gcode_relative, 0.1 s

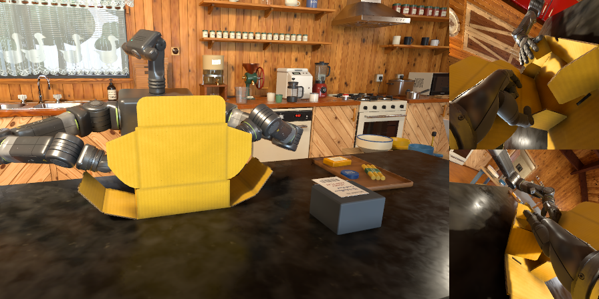R 473 -81 27, 18 49 -85, -6 87 49, 30, tips 56 103 74, 27 144 97, 4 153 102, -18 145 97, -40 123 85. L 556 72 79, 40 -40 -82, 15 92 -37, 30, tips 16 -15 107, 16 -78 108, 6 -43 75, -10 -41 66, -21 -39 59. Base. Camera 1272 -115 353, -92 29 -27, 30 95 1

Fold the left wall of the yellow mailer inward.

T1 G91 G1 X5.2 Y0.0 Z-3.2 A0.2 B3.6 C0.0 S29.3
T2 G91 G1 X0.0 Y0.0 Z0.0 A0.0 B0.0 C0.0 S31.8
